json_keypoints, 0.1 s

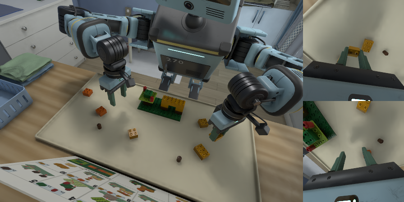R 496 -194 91, -1 0 -100, 97 -26 0, 52. L 519 192 80, 0 0 -100, 73 -69 0, 31. Base. Camera 888 47 552, -67 -18 -72, -32 94 6
{"right": {"points": [497.0, -193.8, 211.3, 461.8, -185.0, 91.5, 531.0, -203.6, 91.2]}, "left": {"points": [518.8, 192.1, 200.4, 537.0, 174.7, 80.4, 500.2, 209.4, 80.4]}, "base": [0.0, 0.0, 0.000]}

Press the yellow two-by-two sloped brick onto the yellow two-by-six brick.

{"right": {"points": [515.6, -235.1, 195.6, 481.5, -224.3, 75.6, 549.4, -247.2, 75.6]}, "left": {"points": [506.0, 175.0, 206.6, 510.6, 165.9, 86.6, 500.2, 183.0, 86.5]}}
